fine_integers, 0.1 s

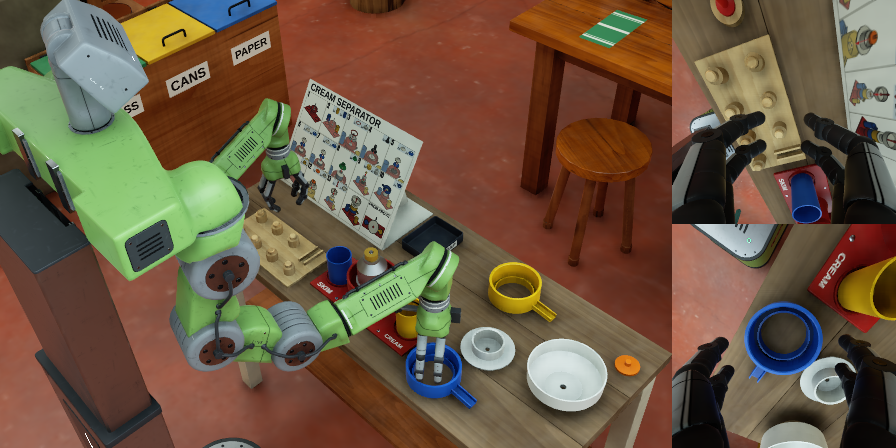R 471 -300 833, 0 0 -100, 82 57 0, 123, tips 19 -70 147, 18 69 147, -18 70 147, -18 -70 147. L 541 279 859, -1 -1 -100, 95 -31 0, 42, tips 18 29 147, 18 -29 147, -18 -29 146, -18 29 147. Base. Camera -311 -1011 2174, 45 58 -68, 74 -66 -7
47079,-30021,83315,-14482,-27864,36,12347,1892,-7010,14684,1842,6937,14660,-1842,7003,14671,-1842,-7001,14666,54143,27897,85932,25428,18384,-148,4218,1831,2915,14650,1842,-2904,14651,-1842,-2867,14642,-1842,2873,14672,0,0,0

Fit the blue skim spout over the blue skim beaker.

47074,-30056,83308,-14478,-27862,28,12358,1885,-7000,14688,1842,6965,14652,-1842,6957,14635,-1842,-6964,14631,54138,27902,85859,25401,18424,-150,4228,1833,2923,14652,1842,-2956,14655,-1842,-2858,14656,-1842,2903,14678,-11,4,1
